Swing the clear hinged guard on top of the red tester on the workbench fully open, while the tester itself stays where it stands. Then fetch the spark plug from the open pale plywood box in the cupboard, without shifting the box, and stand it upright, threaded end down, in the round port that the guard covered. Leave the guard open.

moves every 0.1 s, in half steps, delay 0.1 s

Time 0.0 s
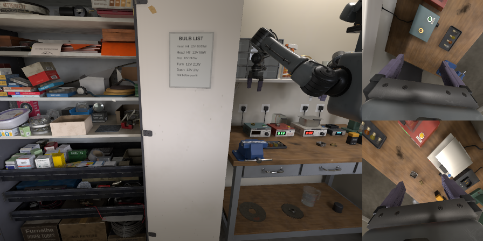C518 R758564572489599505550501586094e814483513 L635547578505599511535509407094e605473500

hold
R492506500502504501500
R478514502507510504500
R457530503513522509500
R435544505520534513500
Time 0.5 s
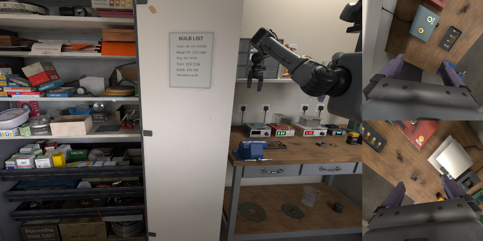C518 R755566572487599510555499583094e815484513 L635547578505599511535509407094e605473500

R419554507524540514500
R415556508527542516500
R415554508527542516500e464530536
R415554506527544518500e447524541
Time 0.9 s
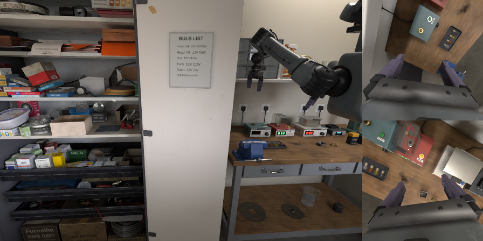C518 R737578574483593532578493562094e813491518 L635547578505599511535508407094e605473500

R417554506527544518500
R419556507529544515500
R421554506529542515500
R423552506527540516500
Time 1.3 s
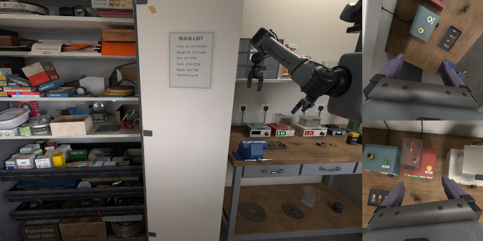C518 R719590575487582555595494531094e797498528 L635547578505599511535508407094e605473500

R435542503522534513500
R453530502515524510500
R476516502510514506500
hold
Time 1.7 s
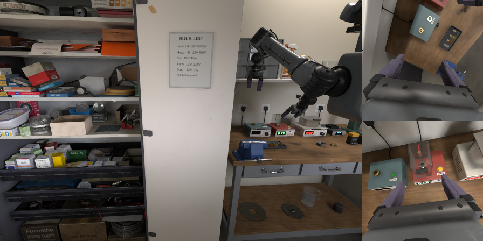C518 R707598576494572569600500509094e775507535 L634547578505599511535509407094e605473500

hold
hold
hold
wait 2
R501510510
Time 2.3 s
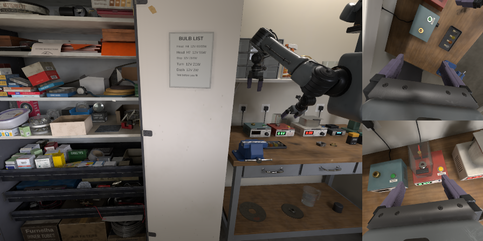C518 R706598576495572569600500508094e773509536 L635547578505599511535509407094e605473500

R500522523
R500532531
R497538536e494518502
R498540540
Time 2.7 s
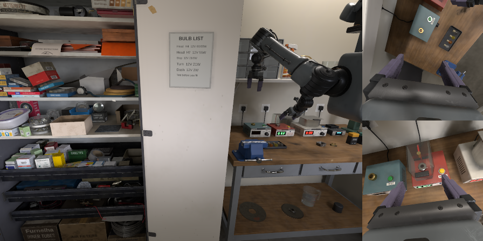C518 R706604581495572569600500507094e773511536 L635547578505599511535509407094e605473500

R498538540
R498538540
R498536538
R498532532498500501500
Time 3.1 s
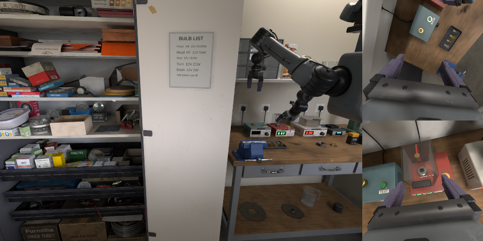C518 R706612590495572569600500507094e771516536 L635547578505599511535509407094e605473500

R498526525
R500514515
hold
hold
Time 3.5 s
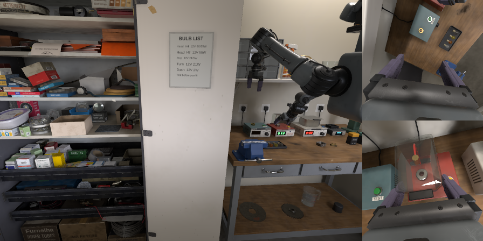C518 R706617595495572569600500507094e769520536 L635547578505599511535509407094e605473500

R500500500500500500497
hold
hold
R499500498500500500497
hold
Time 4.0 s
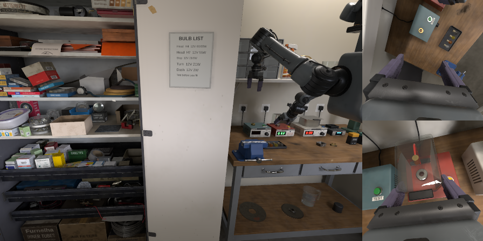C518 R706617595495572569600500507088e769520536 L635547578505599511535509407094e605473500

R500500500500500500497
hold
R500500500500500500497
hold
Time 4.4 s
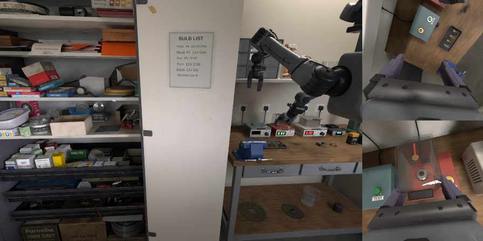C518 R706617595495572569600500507082e769520536 L635547578505599511535509407094e605473500

R500498500500500500497
hold
R500500500500500500497
hold
hold
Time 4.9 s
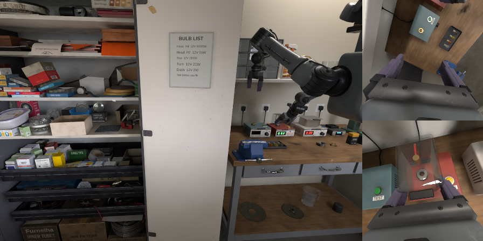C518 R705617595495572569600500508078e769520536 L635547578505599511535509407094e605473500

R501500502
R501496504502500499500
R500490508
R500480515502500501500
R499472521504500501500
R499468527506500500500
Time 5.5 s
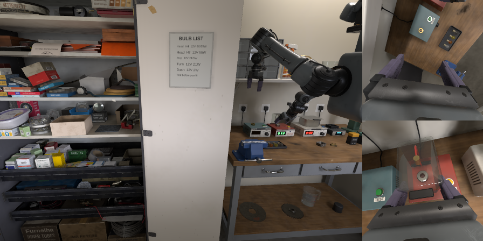C518 R705615596494572570600500508079e769519536 L634547578505599511535508407094e605473500

R499464533506500500500
R497462544508500500500
R497464552508500500500e487482499
R496470557508500500500
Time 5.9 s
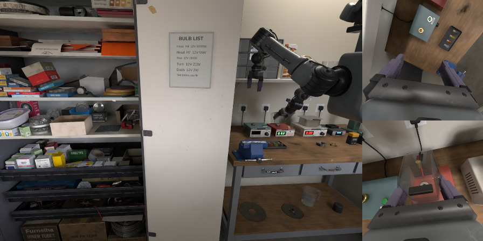C518 R705607603494568573600500508079e769516536 L635547578505599511535509407094e605473500

R497476559511500501500
R496482563510500499500
R497490565510500499500
R497498561509500502500
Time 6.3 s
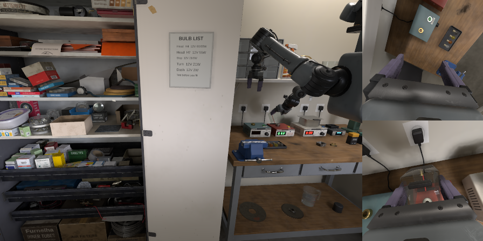C518 R704602616494564577600500508079e765515536 L635547578505599511535509407094e605473500

R498504554508500500500
R496508549508500500500
R497512542508500500500e485540498
R499514533506500500500
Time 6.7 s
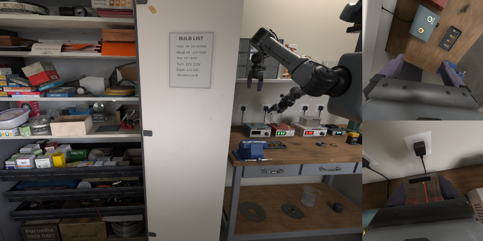C518 R703602629494560580600500508079e760520536 L635547578505599511535509407094e605473500

R499514527504500501500
R499512521504500499500
R501510512
hold
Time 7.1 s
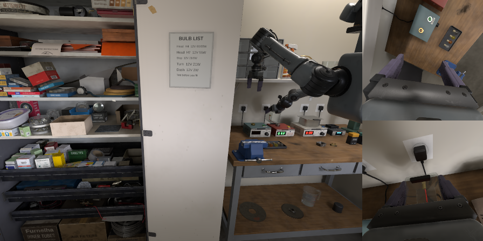C518 R702605635494557582600500508079e757527535 L634547578505599511535509407094e605473500

R502504499502500499500
hold
hold
R502504499500500500515
hold
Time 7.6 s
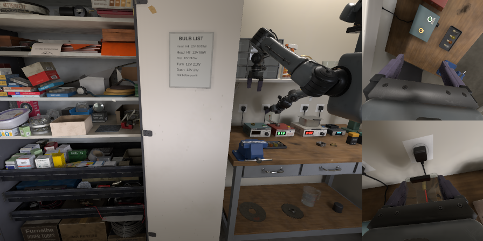C518 R702605636494557582600500508078e757527535 L634547578505599511535509407094e605473500

hold
hold
hold
hold
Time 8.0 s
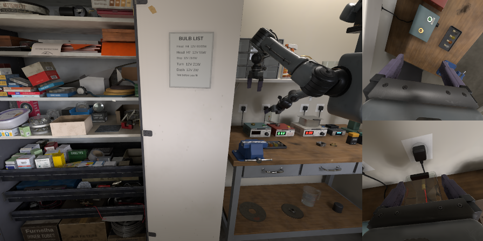C518 R703606636494557582600500508093e757528535 L635547578505599511535508407094e605474500

R500494492
R501486479
R502474462
R504460443
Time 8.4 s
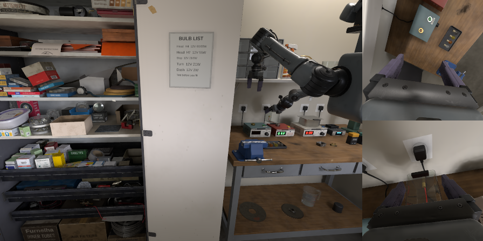C518 R703604633494556582600500508093e759526536 L635547578505599511535509407094e605473500

R508454430500494500500 L504504499502496499500
R513454424500482500500 L512514499505490497500
R516458421500474500500e580432491 L525530500512478491500
R519464423500468500500e593446484 L539546498519462487500
